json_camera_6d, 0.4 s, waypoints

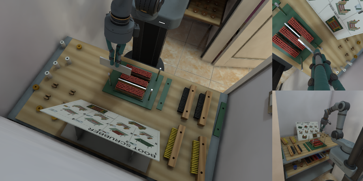R -88 -119 733, -17 58 80, -35 72 -60, 12. Base. Camera 838, 5 -41 -91
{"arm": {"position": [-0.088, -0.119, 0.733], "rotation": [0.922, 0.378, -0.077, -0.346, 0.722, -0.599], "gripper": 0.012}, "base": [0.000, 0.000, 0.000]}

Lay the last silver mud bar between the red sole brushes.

{"arm": {"position": [-0.013, -0.126, 0.782], "rotation": [0.922, 0.380, -0.076, -0.346, 0.719, -0.603], "gripper": 0.000}, "base": [0.000, 0.000, 0.000]}
